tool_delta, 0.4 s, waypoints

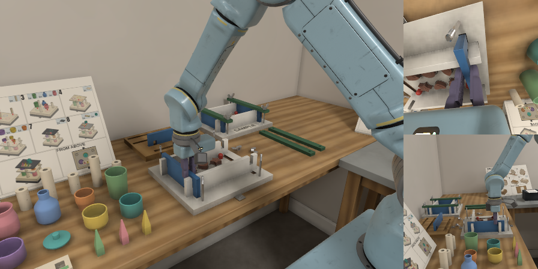R -40 379 644, -1 100 0, -81 -1 -58, 11. Camera 1251, 0 39 92, 100 1 0

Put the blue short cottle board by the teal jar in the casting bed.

R500501507500500501489
